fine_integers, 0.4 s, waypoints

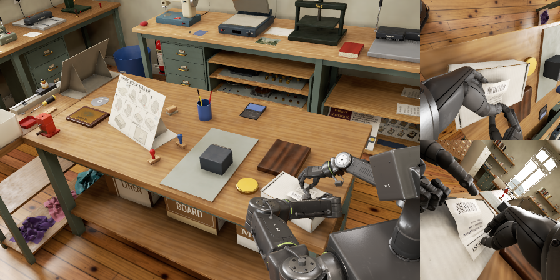R 677 -83 91, 13 23 -96, 49 83 26, 9, tips 13 28 105, 18 50 105, 4 50 105, -10 51 102, -23 52 92. L 604 -38 117, 99 -12 -10, 6 -31 95, 26, tips 12 -13 104, 12 -67 105, 5 -36 62, -9 -34 55, -18 -33 50. Base. Camera -356 447 1155, 80 -12 -58, -20 -98 -7
67656,-8323,9136,7936,29400,3960,935,1276,2794,10484,1754,4991,10501,353,4988,10494,-1036,5088,10179,-2304,5192,9202,60408,-3805,11652,15531,10059,12884,2588,1233,-1317,10443,1239,-6687,10516,501,-3644,6200,-874,-3408,5520,-1815,-3305,4971,0,0,0

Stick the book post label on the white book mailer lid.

67626,-8453,8278,7943,29427,3935,2453,1161,1304,10675,1753,5009,10506,355,4994,10491,-1036,5154,10169,-2312,5186,9203,55740,-983,14538,15524,10044,12838,2508,1211,-1350,10464,1276,-6508,10550,503,-3653,6184,-877,-3410,5516,-1811,-3255,5018,1,-6,1
